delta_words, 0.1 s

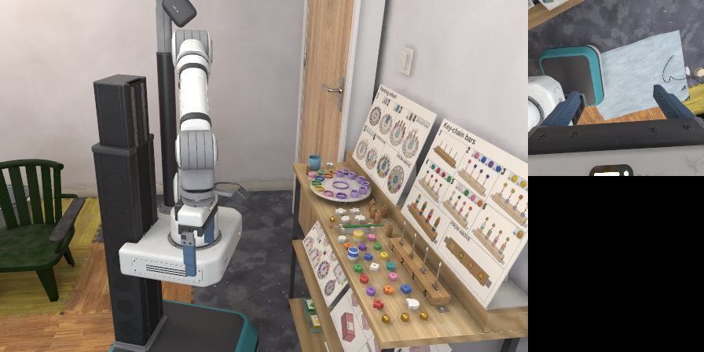R -119 497 721, 0 100 -1, -17 -1 -98, 110. Base. Camera 655, 1 41 91, 100 -2 0

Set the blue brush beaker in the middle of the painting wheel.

R right 33 up 4 away 34 ccw 1 B500500500
